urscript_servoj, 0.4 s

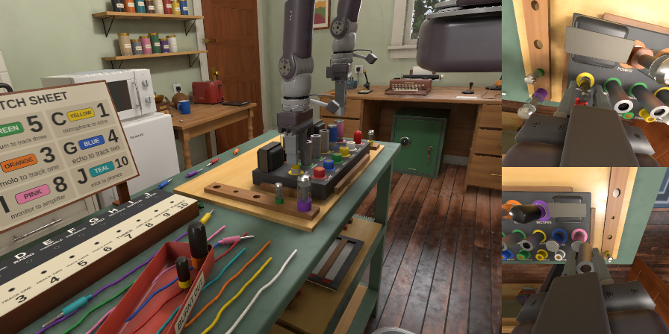R joints 8 33 35 98 0 14 -20, 405 -240 183, 0 0 -100, 20 -98 0, 28. L joints -17 52 29 92 -2 6 20, 400 86 99, 1 0 -100, 0 -100 0, 34. Torso joints 919. Base. Camera 48 767 372, 55 -75 -36, -82 -57 -6
servoj([0.1459, 0.5814, 0.6090, 1.7077, 0.0084, 0.2432, -0.3523]) # right
rq_move(179) # right
servoj([-0.2956, 0.9104, 0.5089, 1.6144, -0.0424, 0.1003, 0.3405]) # left
rq_move(164) # left
set_torso([0.919])
set_base([0.000, 0.000, 0.0000])

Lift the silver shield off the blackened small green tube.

servoj([-0.0857, 0.5733, 0.6163, 1.7213, 0.0088, 0.2301, -0.1213]) # right
rq_move(207) # right
servoj([-0.2921, 0.8163, 0.5007, 1.6809, -0.0322, 0.1360, 0.3267]) # left
